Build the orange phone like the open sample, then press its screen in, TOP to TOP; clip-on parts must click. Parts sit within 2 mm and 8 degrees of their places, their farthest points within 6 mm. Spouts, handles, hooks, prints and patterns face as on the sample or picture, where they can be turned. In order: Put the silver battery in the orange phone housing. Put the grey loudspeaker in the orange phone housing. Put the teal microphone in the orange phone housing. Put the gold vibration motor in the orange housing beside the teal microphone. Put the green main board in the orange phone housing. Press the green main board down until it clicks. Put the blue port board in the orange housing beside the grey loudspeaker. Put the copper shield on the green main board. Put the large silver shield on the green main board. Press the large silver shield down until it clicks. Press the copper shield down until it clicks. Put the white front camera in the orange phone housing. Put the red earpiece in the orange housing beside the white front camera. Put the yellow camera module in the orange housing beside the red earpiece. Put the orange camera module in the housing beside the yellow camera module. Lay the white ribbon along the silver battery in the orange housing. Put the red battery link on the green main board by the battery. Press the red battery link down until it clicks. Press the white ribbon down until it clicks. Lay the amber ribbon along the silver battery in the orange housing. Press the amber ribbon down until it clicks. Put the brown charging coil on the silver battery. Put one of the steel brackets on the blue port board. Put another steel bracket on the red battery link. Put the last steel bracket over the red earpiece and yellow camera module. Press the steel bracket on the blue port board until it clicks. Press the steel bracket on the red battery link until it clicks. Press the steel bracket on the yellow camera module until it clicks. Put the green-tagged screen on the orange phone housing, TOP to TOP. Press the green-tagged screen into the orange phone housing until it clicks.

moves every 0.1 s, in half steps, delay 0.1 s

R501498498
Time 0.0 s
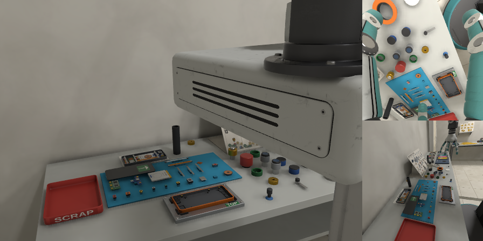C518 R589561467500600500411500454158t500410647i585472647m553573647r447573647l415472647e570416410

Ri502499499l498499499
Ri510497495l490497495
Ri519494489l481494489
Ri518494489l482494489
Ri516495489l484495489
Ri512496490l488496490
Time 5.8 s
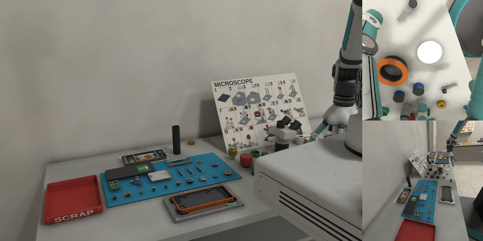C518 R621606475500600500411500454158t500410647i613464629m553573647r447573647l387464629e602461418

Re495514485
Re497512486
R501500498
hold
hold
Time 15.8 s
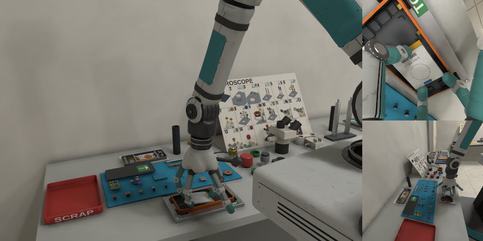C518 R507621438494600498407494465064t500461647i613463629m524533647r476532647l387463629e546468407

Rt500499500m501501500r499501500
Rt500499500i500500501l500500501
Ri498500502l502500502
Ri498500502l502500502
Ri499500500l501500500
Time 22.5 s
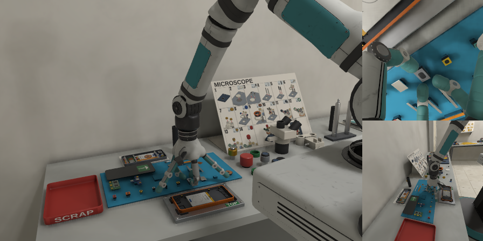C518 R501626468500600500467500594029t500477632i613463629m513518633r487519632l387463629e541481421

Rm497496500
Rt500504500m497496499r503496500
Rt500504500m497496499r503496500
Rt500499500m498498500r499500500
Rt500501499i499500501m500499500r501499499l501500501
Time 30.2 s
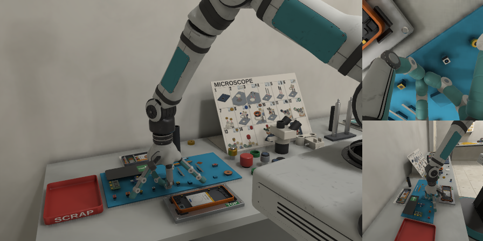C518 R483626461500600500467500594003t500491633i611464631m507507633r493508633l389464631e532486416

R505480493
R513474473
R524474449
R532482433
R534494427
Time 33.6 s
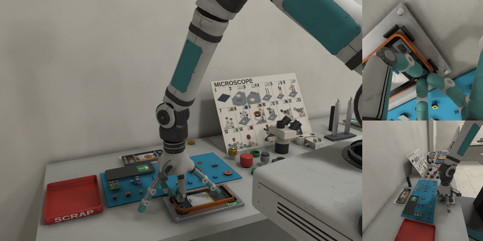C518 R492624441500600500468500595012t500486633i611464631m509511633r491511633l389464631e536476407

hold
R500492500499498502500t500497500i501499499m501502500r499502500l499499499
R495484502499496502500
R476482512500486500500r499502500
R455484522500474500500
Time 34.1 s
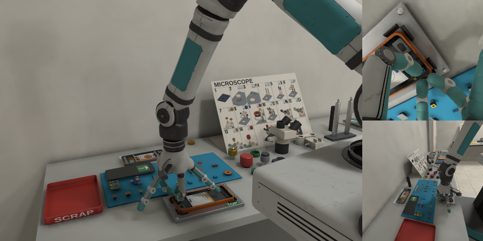C518 R491622442500600500466500594015t500484633i612463630m510512633r491512633l388463630e536475407

R441490527500466500500m500501500
R433494530500464500500l500500499
R432500532500462500500i500500499
R434504533500464500500l499500499
R443510527502466501500i501500499
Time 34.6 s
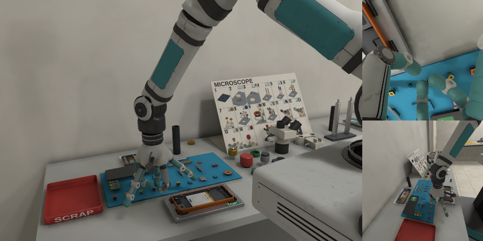C518 R475621449500600500439501580017t500483633i612463630m510513633r490513633l389464630e530482409

R454516521501472503500
R474516512499484502500
R492514505
R500510500502498501500
R502506501
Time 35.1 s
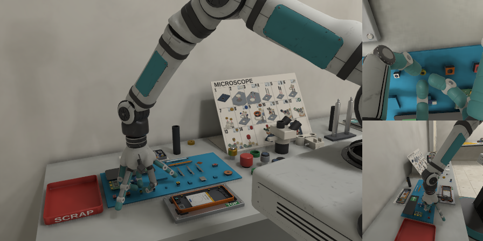C518 R464625454500600499425501566017t500483633i613463629m510513633r490513633l387463629e524491412

R503502499
hold
R503498499
hold
Rt500502500m499498500r502498500
Rt500505500m497496500r503496500
Rt500505500m497496500r503496500
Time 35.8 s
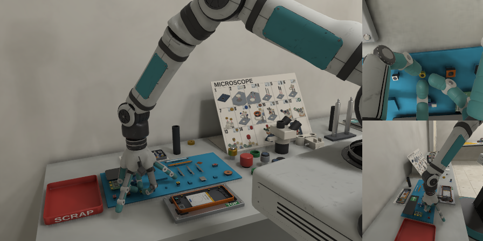C518 R464626454500600500424500565015t500484633i613463629m509513633r491512633l387463629e524492412

Rt500505500m497496500r503495500
Rt500505500m497496500r503495500
Rt500505500m496496500r504495500
Rt500501500m496495500r502498499
Rt500502498i498501502m498499498r502498497l502501502
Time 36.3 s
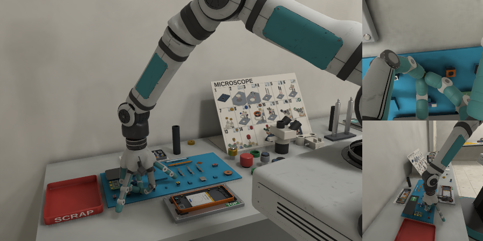C518 R464626454500600500424500565004t500490634i613463629m507508635r493507635l387463629e524492412

Ri496501504l504501504
Ri495502505l505502505
hold
Ri499500501l501500501
hold
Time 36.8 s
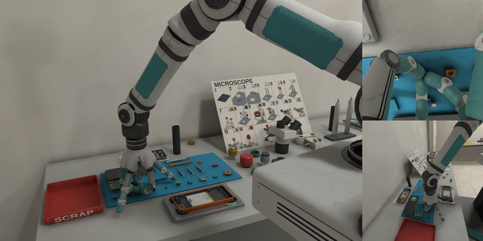C518 R464626454500600500424500565004t500490633i609465633m507508633r493507633l391465633e524492412

R503498499
R503490499500502500500
R505482498500504500500
R522474487500514500500
R543472476499526502500t500502498r502499499
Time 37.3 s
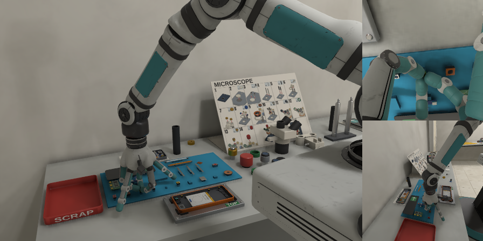C518 R464624454500600500425500566004t500490633i609464633m507508633r493507633l391464633e524491412

R562480466499532502500
R573490459500536500500
R576496458501538498500
R573498459500538500500
R565502463500534500500
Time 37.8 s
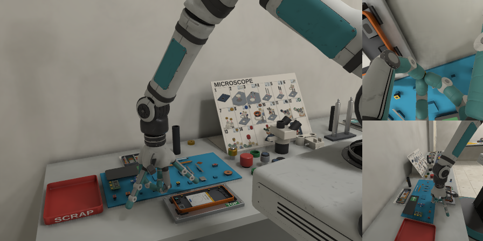C518 R482621444500600501451499587004t500491633i609464633m507508634r493508634l391464633e534476406

R555506467498528499500
R536510479498516499500
R519512490
R508510497500502500500m498498498
R504506500
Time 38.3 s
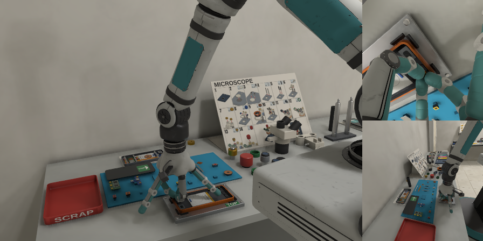C518 R492623438500600500467500594004t500491632i609464633m507508634r493508634l391464633e536474406

hold
hold
hold
Rt500501500m499499499r501499499
Rt500499500m500499500r500499500
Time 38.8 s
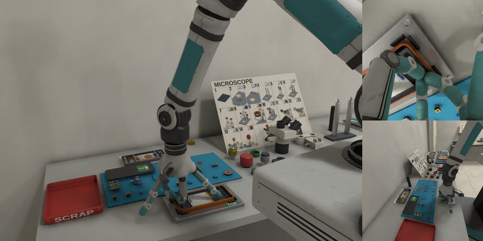C518 R492624438500600500468500595004t500490633i609464633m507508633r493508634l391464633e536475406

Rm500501500r500501500
Rm501501500r499501500
Rt500497500i501500499m501503500r498504500l499500499
Rt500496500i502499498m501503499r499504499l498499498
Rt500497500i503499497l497499497
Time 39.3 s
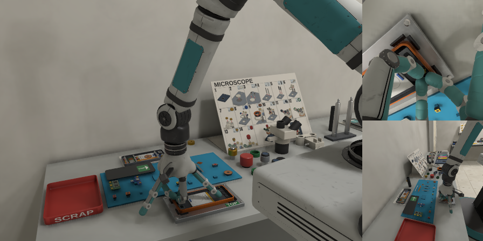C518 R492624438500600500467500595007t500489633i609464633m508509633r492508634l391464633e536475406

hold
hold
Ri504499496l496499496
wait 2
R500492500t500496500m502503500r498503500
R497484503500504500500t500493500i503499497m504506500r496505500
R486482508500514500500t500490500m506508500r494508500
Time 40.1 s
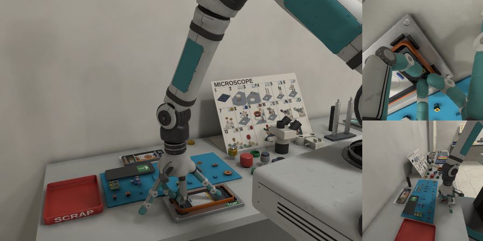C518 R492623438500600500468500595015t500484633i610464632m509512632r491513633l390464632e536474406

R473486513500526500500t500490500m506509500r494508500
R464492521500534500500
R461494524500538500500
R461494524500538500500
R460496521502538501500i504499496
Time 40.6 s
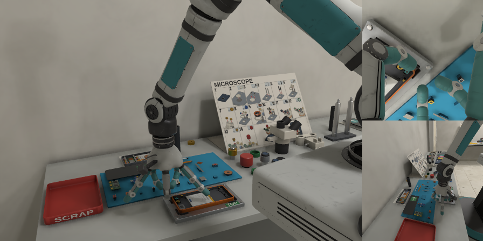C518 R483620443500600500495500600037t500473633i610464632m516522632r484521633l390464632e534476406

R460498521502538501500
R459498523500538500500
R458498525499538502500
R459498523499538502500
R460498521502538501500
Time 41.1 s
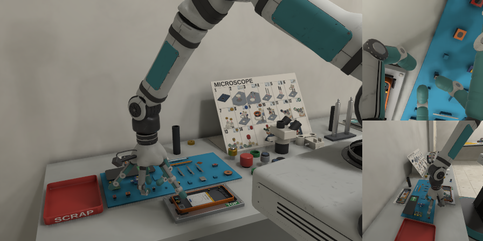C518 R471620450500600500531500595038t500473633i610464631m516522632r484521633l390464632e529483409

R459498523502538501500
R461498524500538500500
R461496524500538500500
R459498523501538503500
R460498521501538503500
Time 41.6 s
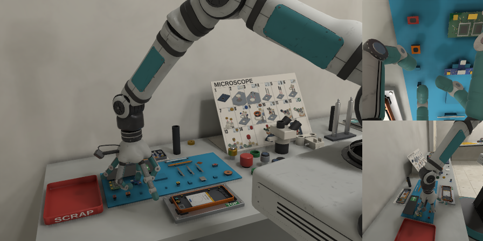C518 R460620456501600500563500577038t500473633i610464631m516522632r484521633l390464632e524491412

R460498521500538500500
R459498523500538500500
R461500524502538501500
R461500524502538501500
R464504521499534502500
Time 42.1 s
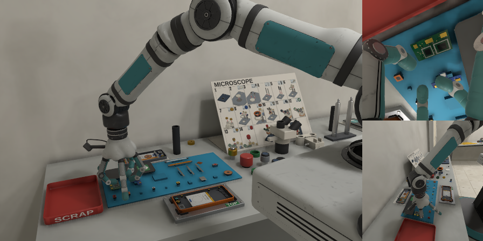C518 R448621463501600500587499550038t500473633i610464631m516522632r484521633l390464632e519501414

R470506516499530502500
R481508512502518501500
R490510505502506501500
R497510501
R502506501
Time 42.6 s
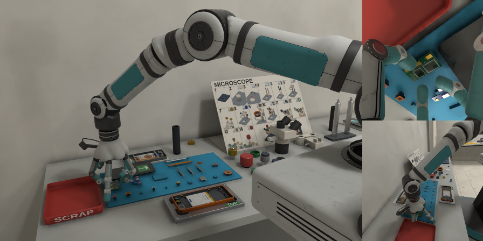C518 R442624466500600500594500533038t500473633i610464631m516522632r484521633l390464632e516511416

hold
R503498499
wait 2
R503504499
R503508499
R503508499
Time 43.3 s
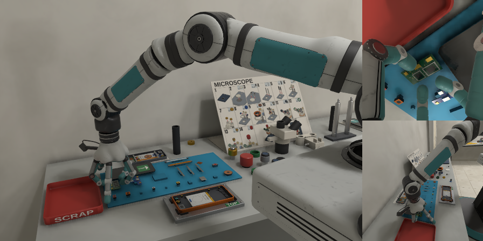C518 R442625466500600500594500533038t500473632i610464631m516522632r484521633l390464632e516512416

R503508497
R503508497
Rt500499501
hold
R504508500t500498502
hold
R505506498t500496502m501501500r499502500
R505500498t500492502m503504500r497504500
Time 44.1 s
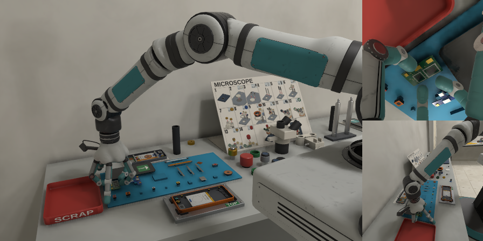C518 R441625466499600500594501533037t500474632i610464631m516522632r484521633l390464632e516512416

R505492498t500487506m505507504r495507504
R503478497503500493500t500482509m506509508r494509508
R503464497505500487500t500485511m507509512r494508510
R509458488507502481500t500491509m506508510r494509510
R514460480508502479500t500498506m505506507r495506507
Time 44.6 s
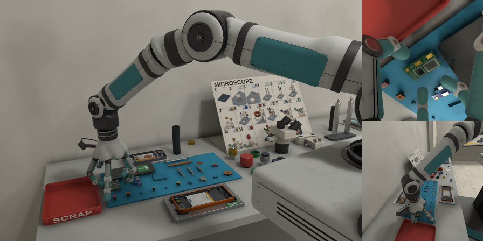C518 R442621466504600501594496533064t500456641i611464631m522531640r478531640l390464632e515511415

R515480482506500485500t500501502
R511504487504500491500m501501501
R509514493
R505512498
R503506499
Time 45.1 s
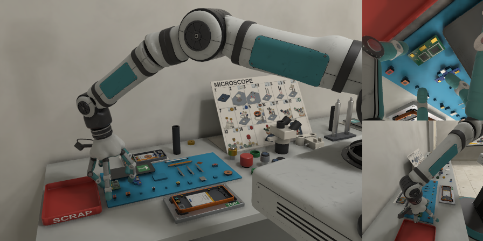C518 R445619462516599506593483532075t500454646i611464631m527537647r473537647l390464632e513511412

R503504499
hold
hold
hold
R497498497
R493498495
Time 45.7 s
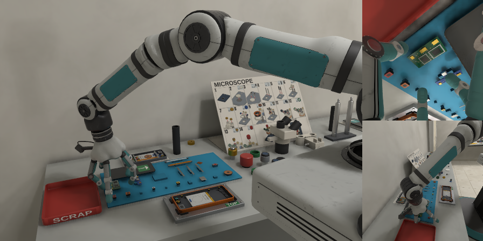C518 R445620462516599506593483532075t500454646i611464631m527537647r473537647l390464632e513512412

R489498494
R489496496
R491498495
R491498495500498500500
R493498495
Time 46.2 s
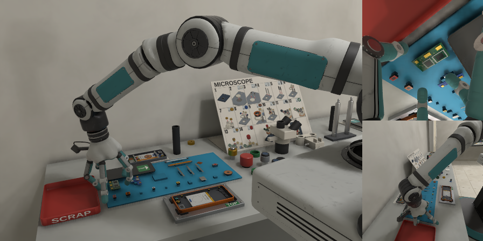C518 R442620461516599506593483532075t500455646i611464631m527537647r473537647l390464632e512515411

R496496499500500500500
R503494499
R506490500
R508484501
R508482501
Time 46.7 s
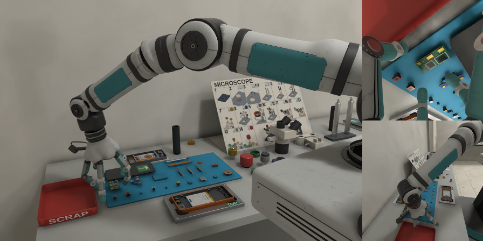C518 R441619461516599506593483532075t500454646i611464631m527537647r473537647l390464632e512515411

R506486500
hold
R503498499
hold
Rt500501500i502499498m499499500r502498499l497499497
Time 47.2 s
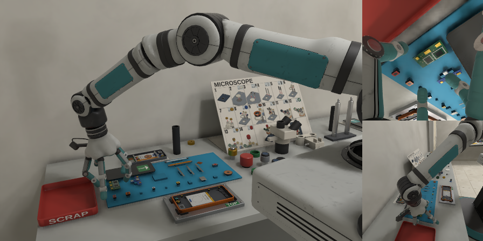C518 R441617461516599506593483532075t500454646i611464631m527537647r473537647l390464632e512513411

R503498503t500505497m497496496r504496495
R503498508t500508493m495493492r506493491
R503498510499500502500t500510489m494491488r506492488
R503498510499500504500t500510489m494491489r506491490
R504502512496500509500t500510493m494492493r505492494
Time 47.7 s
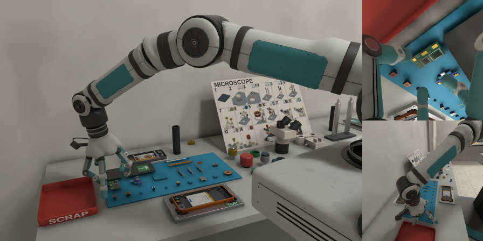C518 R441617463515599505593484532054t500464638i611464631m521529637r480528637l390464632e512514412

R505506515495500513500t500508498i501500499m497496499r503496499l498500498
R505512515495500518500t500495504i502500498m500501499r499501499l497499497
R505518508495500518500t500496501m499499500r500500499
R505514504495500513500t500498498r501498499
R504510501497500507500t500503497m498498500r502498500l497499497
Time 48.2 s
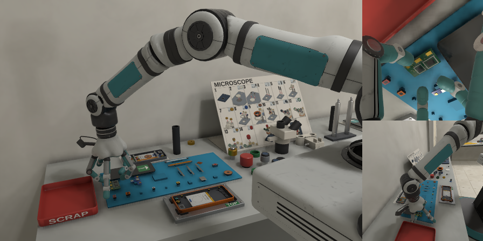C518 R442621466503600501594497533045t500467635i610465632m517524633r482524632l390464632e515511415

R503508499t500504498
R501508498499500502500t500503499
R503506499t500502500
R503504499t500504498m498497498r502498498
R503502499t500501500i504498496m500499500r500499500l497499497
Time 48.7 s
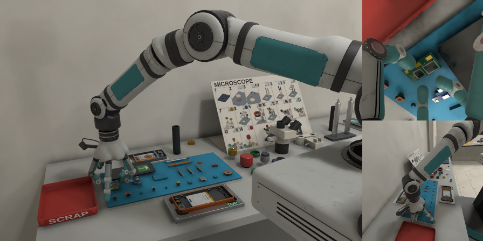C518 R442624466500600500594500533039t500472633i610465632m516522633r484522633l390464631e516511416

Rt500501500
R503500499r499501501
Ri501500499
Rm500501500
R503496499
